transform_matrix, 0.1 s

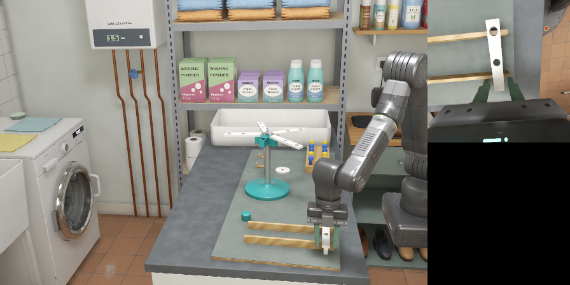R 421 359 44, 0 0 -100, -100 7 0, 40. Base. Camera 544 1570 819, 15 -92 -36, -99 -14 -4
matrix: -0.074 -0.997 -0.003 0.421 -0.997 0.074 0.001 0.359 -0.001 0.003 -1.000 0.044; gripper: 0.040
base: 0.000 0.000 0.000

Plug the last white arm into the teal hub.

matrix: -0.074 -0.997 -0.002 0.421 -0.997 0.074 0.002 0.359 -0.001 0.002 -1.000 0.044; gripper: 0.000
